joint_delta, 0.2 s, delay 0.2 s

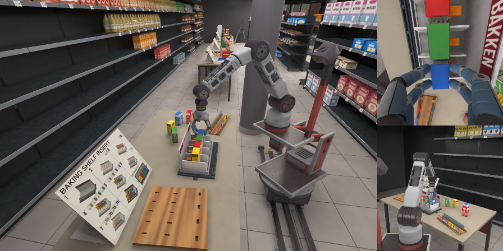R joints 10 31 96 0 53 31, 867 -100 128, 1 0 -100, 76 -65 0, 35, tips 18 -25 147, 18 25 147, -18 26 146, -18 -25 147. Torso joints 368. Base. Camera 1408 766 747, -41 -77 -49, -87 48 -4

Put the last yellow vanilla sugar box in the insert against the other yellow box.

R521462458500579489524t500489500i500512500m500512500r500488500 B500500500
